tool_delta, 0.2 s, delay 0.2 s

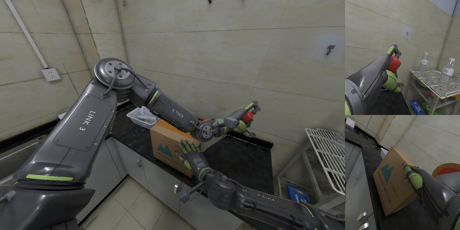R 65 489 320, -15 89 44, -28 -46 84, 29, tips 55 104 74, 26 142 100, 4 154 101, -17 145 97, -40 124 84. L 313 276 326, 88 43 -18, -40 51 -76, 23, tips -3 -24 122, 35 -84 73, 6 -40 66, -10 -34 64, -20 -34 64. Base. Head 23 34. Camera 1455, 0 55 83, 100 0 0

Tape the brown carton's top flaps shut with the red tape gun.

R503495507505501499485t500501501i500502496m504489512r501493508l500499499 L494496486499500500485t499495499i499501499m500498492r499499490l501500493 B500500500
